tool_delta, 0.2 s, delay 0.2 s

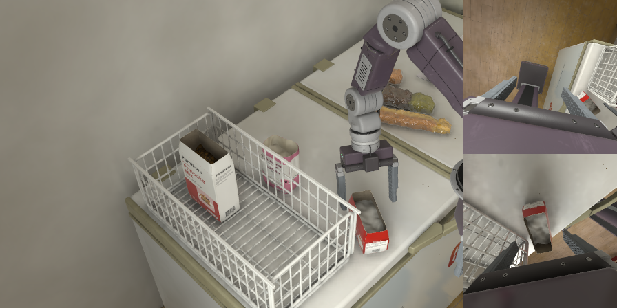R 221 1077 879, 4 94 -34, 99 0 14, 110. L 349 865 496, 0 100 0, -66 0 75, 110. Camera 1189, -7 71 70, 99 10 0

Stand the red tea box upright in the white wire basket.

R505501530500500500500 L500500500
